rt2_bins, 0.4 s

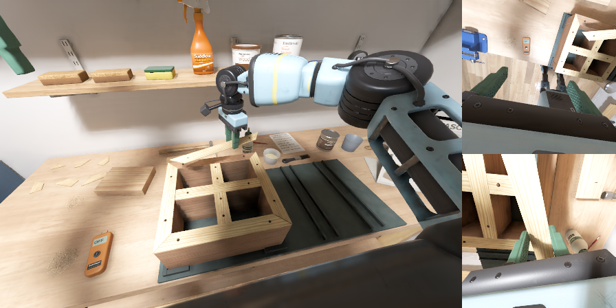R 555 -112 236, 0 0 -100, 95 30 0, 37. L 391 269 524, 0 0 -100, 0 -100 0, 110. Base. Head -12 40. Camera 109 -17 563, 75 -15 -64, -20 -98 0

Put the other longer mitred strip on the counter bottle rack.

0 135 148 99 127 129 79 193 128 128 128 128 128 128 0 128 128 128 128 128
